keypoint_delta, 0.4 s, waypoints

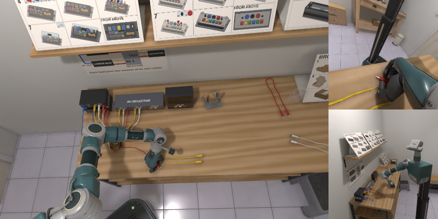R -159 1277 234, 17 97 -16, -65 0 -76, 11, tips 17 28 106, 18 66 108, 7 43 75, -10 40 66, -21 39 60. Base. Camera 1276, -9 91 42, 100 10 0

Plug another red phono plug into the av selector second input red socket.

R500502500495499494506499506t500505500i501492500m500500500r500501499l500500499 B500500500
